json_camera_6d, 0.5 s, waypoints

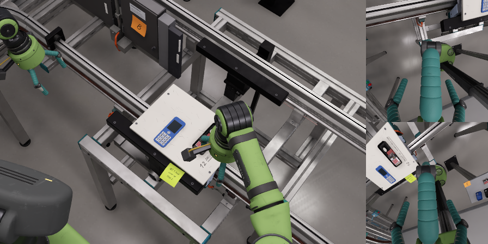R 96 102 1094, -3 48 88, 77 57 -28, 102. L -397 -129 1290, 25 51 82, 88 24 -42, 102. Camera 1248, 3 -48 -88
{"right": {"position": [0.096, 0.102, 1.094], "rotation": [0.636, -0.668, 0.386, 0.771, 0.572, -0.281], "gripper": 0.102}, "left": {"position": [-0.397, -0.129, 1.290], "rotation": [0.409, -0.824, 0.392, 0.878, 0.238, -0.416], "gripper": 0.102}}

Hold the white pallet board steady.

{"right": {"position": [0.097, 0.102, 1.095], "rotation": [0.636, -0.668, 0.386, 0.771, 0.571, -0.281], "gripper": 0.102}, "left": {"position": [-0.308, -0.078, 1.348], "rotation": [0.672, -0.670, 0.315, 0.668, 0.367, -0.647], "gripper": 0.102}}
